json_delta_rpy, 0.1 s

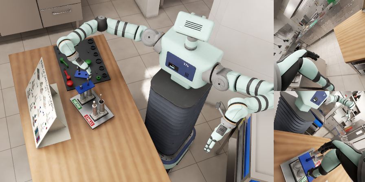R 429 -411 232, 1 2 -100, -11 99 1, 63, tips 13 1 104, 17 77 105, 3 77 105. L 417 375 366, 0 0 -100, -100 0 0, 81, tips 13 10 103, 18 -89 104, 3 -90 105. Base. Camera 1137 425 1544, -49 -33 -81, -62 78 6

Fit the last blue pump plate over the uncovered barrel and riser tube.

{"right": {"position": {"x": -9.6, "y": -7.2, "z": -4.6}, "rotation": {"roll": 0.1, "pitch": 0.1, "yaw": 7.7}, "grip": 0.78}}
